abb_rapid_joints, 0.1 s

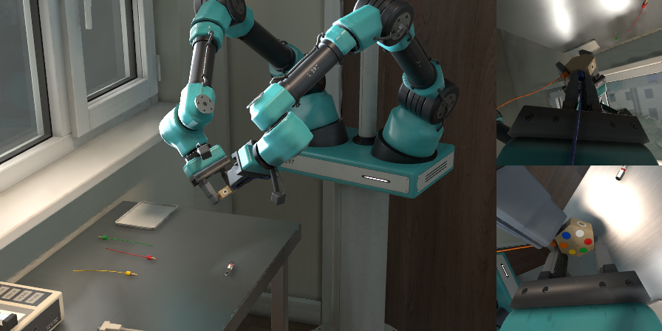R joints -13 53 81 27 46 -66, 686 -8 897, -2 63 -77, 87 -37 -33, 45. L joints -9 49 79 38 53 -132, 692 33 943, 1 -76 -65, 89 -30 36, 8. Camera 2128 1088 1611, -77 -55 -34, -57 82 -2
T_ROB_R: MoveAbsJ [-12.9,52.7,80.6,26.8,46.4,-66.0], vmax, fine, tool0;
T_ROB_R: g_MoveTo 44.5;
T_ROB_L: MoveAbsJ [-9.1,49.3,79.2,37.6,52.5,-132.0], vmax, fine, tool0;
T_ROB_L: g_MoveTo 7.9;

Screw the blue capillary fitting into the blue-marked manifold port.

T_ROB_R: MoveAbsJ [-12.9,52.8,80.5,26.9,46.7,-66.0], vmax, fine, tool0;
T_ROB_R: g_MoveTo 34.6;
T_ROB_L: g_MoveTo 17.9;
